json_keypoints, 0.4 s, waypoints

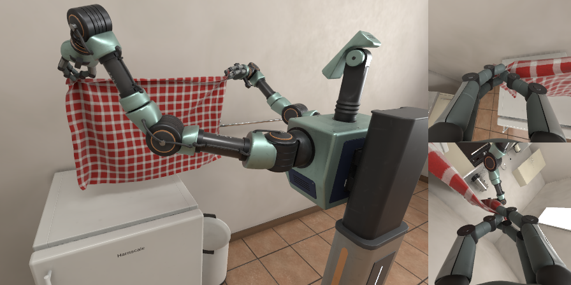R 501 173 1351, -52 85 0, -70 -43 57, 0, tips 0 -2 143, 12 2 147, -12 -7 143. L 449 743 1348, 79 26 -56, 5 -93 -36, 0, tips 0 9 144, 12 1 145, -12 0 144. Camera -395 687 1419, 83 -43 -35, -44 -90 4
{"right": {"points": [564.4, 70.3, 1350.1, 508.4, 176.8, 1345.0, 494.5, 168.2, 1356.4], "thumb": [0.0, -2.2, 142.9], "index": [11.5, 2.0, 146.9], "middle": [-11.5, -7.1, 142.9]}, "left": {"points": [354.4, 711.9, 1414.3, 449.7, 734.1, 1344.1, 448.6, 752.7, 1351.4], "thumb": [0.0, 9.2, 143.7], "index": [11.5, 1.4, 145.5], "middle": [-11.5, 0.1, 144.4]}}

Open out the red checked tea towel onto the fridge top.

{"right": {"points": [578.5, 70.0, 1314.6, 522.0, 175.3, 1299.7, 507.7, 167.4, 1311.9], "thumb": [0.0, 23.9, 124.1], "index": [11.5, -24.3, 130.2], "middle": [-11.5, -23.6, 131.4]}, "left": {"points": [369.1, 701.6, 1371.0, 463.3, 725.9, 1300.0, 461.7, 744.5, 1307.0], "thumb": [0.0, -19.4, 125.5], "index": [11.5, 24.8, 130.3], "middle": [-11.5, 19.5, 132.1]}}
